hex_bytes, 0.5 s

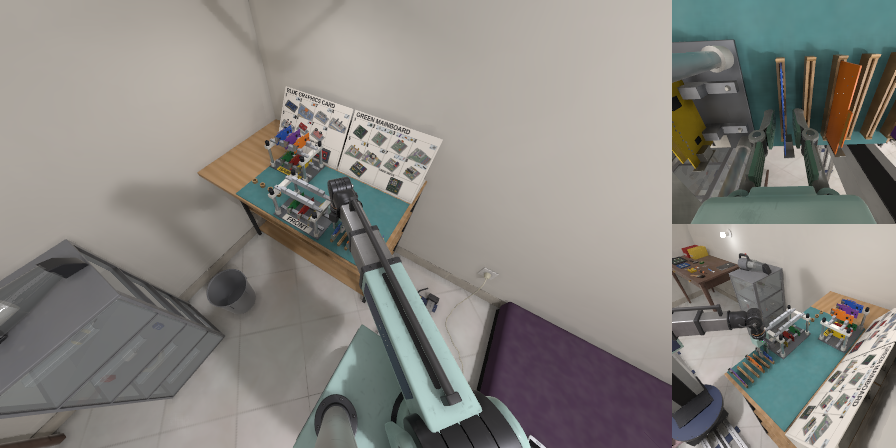R 13 772 520, 0 100 0, 83 0 -55, 22. Base. Camera 826, 0 82 57, 100 0 0

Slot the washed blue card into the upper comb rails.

800800800800800800FF6800800800
